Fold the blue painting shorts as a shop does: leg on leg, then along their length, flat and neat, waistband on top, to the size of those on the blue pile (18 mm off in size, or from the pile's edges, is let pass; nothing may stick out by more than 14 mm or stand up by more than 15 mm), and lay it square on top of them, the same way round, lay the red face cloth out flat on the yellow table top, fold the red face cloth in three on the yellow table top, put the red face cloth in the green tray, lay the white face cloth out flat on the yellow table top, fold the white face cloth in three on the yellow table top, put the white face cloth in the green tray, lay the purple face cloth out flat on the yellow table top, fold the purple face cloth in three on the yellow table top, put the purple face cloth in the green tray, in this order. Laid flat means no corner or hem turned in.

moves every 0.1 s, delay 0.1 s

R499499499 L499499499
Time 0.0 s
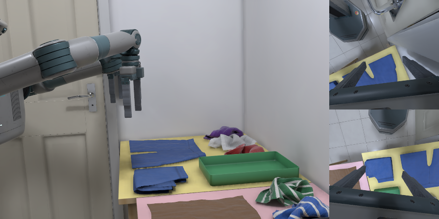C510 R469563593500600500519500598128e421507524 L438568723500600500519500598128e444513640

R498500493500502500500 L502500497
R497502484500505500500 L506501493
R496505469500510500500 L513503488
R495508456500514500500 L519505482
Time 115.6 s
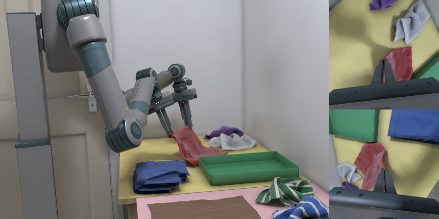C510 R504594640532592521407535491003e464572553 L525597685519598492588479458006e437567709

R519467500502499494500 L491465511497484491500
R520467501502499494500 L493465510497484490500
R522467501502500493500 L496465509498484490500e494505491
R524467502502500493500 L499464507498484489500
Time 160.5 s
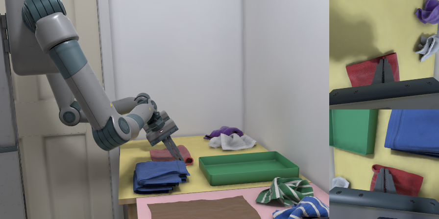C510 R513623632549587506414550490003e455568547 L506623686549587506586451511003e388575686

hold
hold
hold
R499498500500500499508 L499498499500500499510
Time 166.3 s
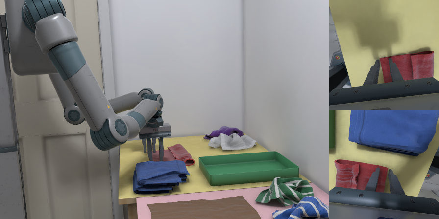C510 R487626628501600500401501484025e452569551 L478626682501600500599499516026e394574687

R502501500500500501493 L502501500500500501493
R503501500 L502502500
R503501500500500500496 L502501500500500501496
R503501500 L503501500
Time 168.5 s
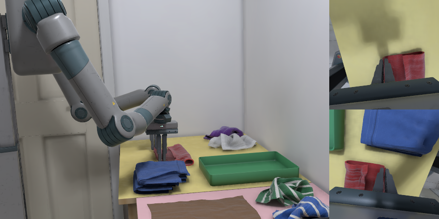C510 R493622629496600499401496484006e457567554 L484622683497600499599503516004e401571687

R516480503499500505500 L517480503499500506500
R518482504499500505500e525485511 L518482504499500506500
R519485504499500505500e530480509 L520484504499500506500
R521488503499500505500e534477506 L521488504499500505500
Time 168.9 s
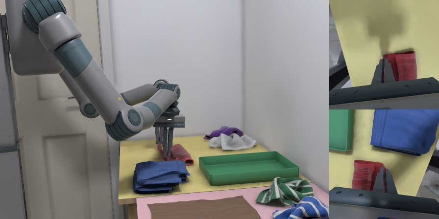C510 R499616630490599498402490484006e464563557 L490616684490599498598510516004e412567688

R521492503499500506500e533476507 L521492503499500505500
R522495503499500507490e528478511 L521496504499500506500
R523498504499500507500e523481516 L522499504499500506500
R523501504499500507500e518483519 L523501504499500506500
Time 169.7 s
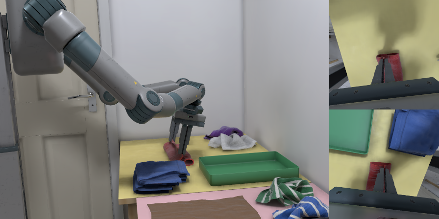C510 R514615632475597496405474485004e480550565 L505615686475597496595525515004e435553688

R513513502499500503500 L513512503500500503500
R510511501 L509511501500500502500
R505507501500500501500 L504506501
L501503500
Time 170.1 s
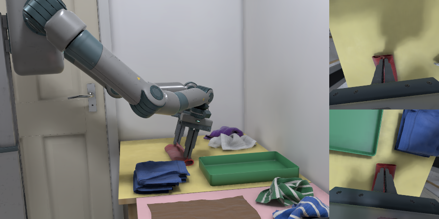C510 R519619633471596495406471485004e483547571 L510619687471596495594529515004e444545686

L499500500
R499499499
hold
hold
hold
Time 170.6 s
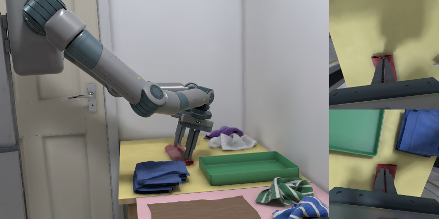C510 R519620633471596495406471485004e483546572 L510620687471596495594529516004e445543686

hold
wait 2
R499498500500500500510 L498498500500500500510
R499497500500500500520 L498497500500500500520
R500496500500500498500 L499496500500500498500
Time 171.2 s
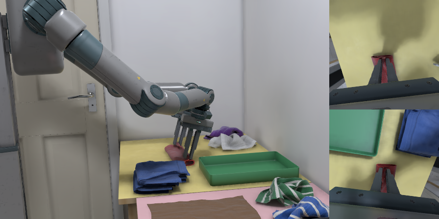C510 R519620633471596495406471485024e483546572 L510620687471596495594529515024e445543686

R501496500501500496504 L500496500500500496504
R503496501501500493500 L502495500501500493500
R505495501502500490500 L505494501502500490500
R508493502503500488500 L508493502502500488500
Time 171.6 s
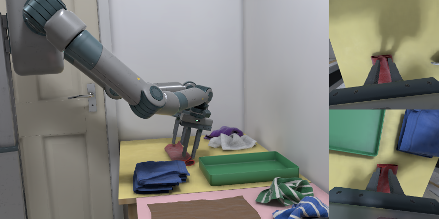C510 R520619633476597496404476485028e483547570 L511618687476597496596524516028e442546687

R510492501503500486508 L510492502502500487508
R511488502503500486500 L510489501503501486500
R509485502503499486508 L509486501503499486508
R505486501502493489500 L504486501503493489500
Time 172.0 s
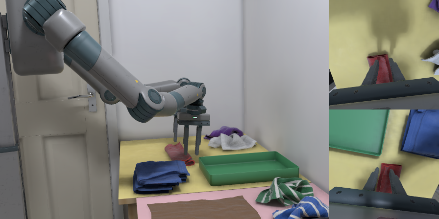C510 R524616634492600499402492484044e481549565 L515616688491600499598509516044e436552688

R499488499502486493508 L500487501502486492508
R496490499501480496500 L497490500501481496500
R496491497500478498508 L495492500500478498508
R495492498500478499500 L494493499500478499500
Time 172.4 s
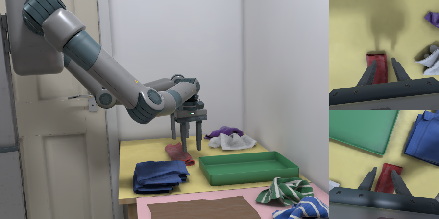C510 R524612634501600500405501468060e482550560 L515612688501600500595499531060e430556688

R495493498500478500507 L494493500500478499508
R495494497500478500500 L494494500500478500500e499503486
R495494498500478499509 L494494500500478500508
R495494498500478499500 L495494499500478500500
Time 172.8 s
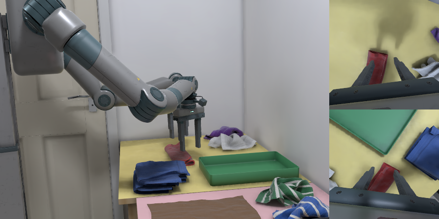C510 R523610633501600500416501445076e484548557 L513610688501600500584499555076e428558684

R495495498500478499507 L495495500500478499508
R495495498500478500500 L494496500500478499500
R494496498499478499509 L494497500500477499508
R495496498499478499500 L494496500500478499500
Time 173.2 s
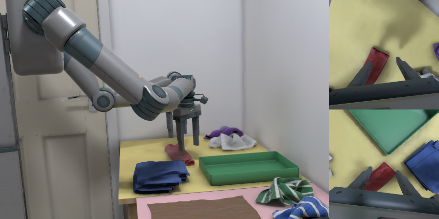C510 R521609633502600500433502425092e486545554 L512609688502600500567498575092e427560680

R495497498499478499507 L494496500500478499508
R495497498500478500500 L494497499499478499500
R495498498500478500500 L495498499499478499500
R494498498500478499500 L495498500499478500500
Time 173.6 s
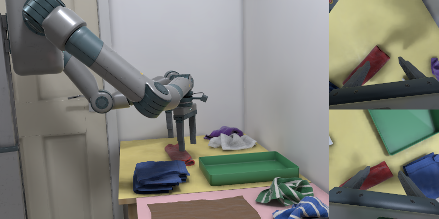C510 R520608632503600500455502411099e488543552 L510608688504600500545498589100e426561675

R495498498499478499500 L495498500500478500500
R495498497499478499500 L494498500500478499500
R495498498499478499500 L494499500500478499500
R494498498499478499500 L494499500499478499500
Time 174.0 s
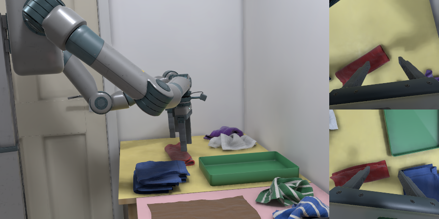C510 R519607631504600500480501402099e489541550 L509607688504600500520499598100e425562671

R494498499499478499500 L494499500499478499500e499500492
R495499498499478499500 L494499500499478499500e498501497
R496499498499479500500 L494499500499479499500e498501498
R496499498499485500500 L496499500500485500500
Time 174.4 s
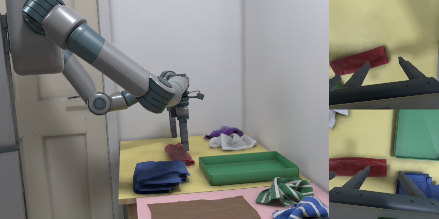C510 R517607631505600500506500400099e491539549 L507607688505600500494500600100e424562667

R497499499500492500500 L497499500500492500500
R498499500
hold
hold
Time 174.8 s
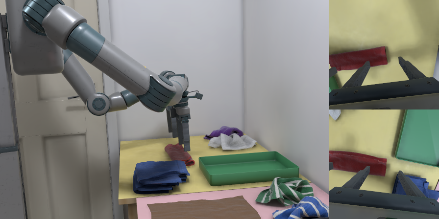C510 R517607630505600501516500401099e492538548 L506607688505600501484500599100e423563667

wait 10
R499504500501499501485 L499504501498500500484
R499510500503499502460 L500510501496499501460
R499519499505499504460 L500519501494499502460
R499525500507499505481 L500524500492499503483
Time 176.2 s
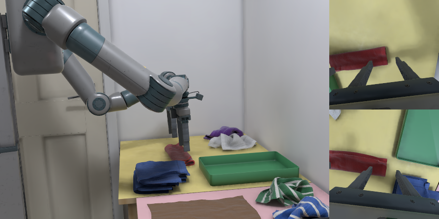C510 R516609630504600502516501401067e491538547 L506609688505600499484502599065e424563667

R499529500506499505500 L499529500
R499529500 L499529500
R499525500 L498525500
R499519500 L498519501499500500500
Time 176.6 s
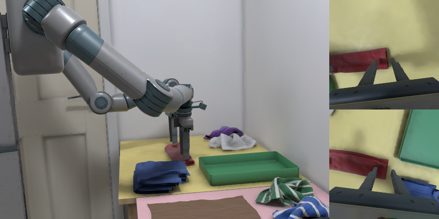C510 R516618630498600508517508402048e489541545 L507618688501600492483508598048e425562669

R499511500 L498511501
R499505500500500499497 L499505500500500500497
R499501500
hold
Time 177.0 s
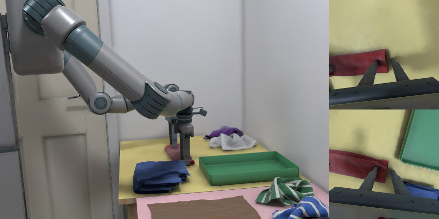C510 R516623630499600509517509402045e487543546 L506623688501600491483509598047e424562669

R499499500500500500500
R499499500
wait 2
L499500501
R499500500 L499501500
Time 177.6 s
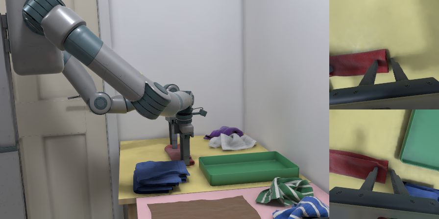C510 R516623630499600509517509402045e487543546 L507623688501600492483509598045e424562669

R499501500
R499502500 L499501500
hold
R499501500 L499501500
